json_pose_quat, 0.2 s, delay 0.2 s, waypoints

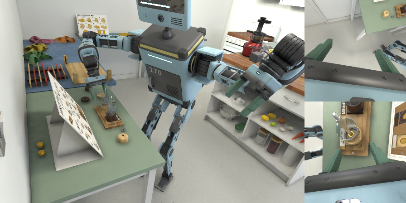R 427 -211 89, 7 48 -87, 99 -17 -1, 71. L 497 527 390, 33 -39 -86, -76 -65 0, 110. Base. Camera 1127 622 678, -73 -48 -49, -60 80 11
{"right": {"position": [0.427, -0.211, 0.089], "rotation": [0.166, -0.740, -0.624, -0.189], "gripper": 0.071}, "left": {"position": [0.497, 0.527, 0.390], "rotation": [0.112, 0.875, -0.405, 0.239], "gripper": 0.110}, "base": [0.000, 0.000, 0.000]}

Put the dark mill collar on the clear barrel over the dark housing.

{"right": {"position": [0.431, -0.312, 0.067], "rotation": [0.166, -0.739, -0.624, -0.193]}, "left": {"position": [0.496, 0.527, 0.390], "rotation": [0.112, 0.876, -0.405, 0.237]}, "base": [0.000, 0.000, 0.001]}
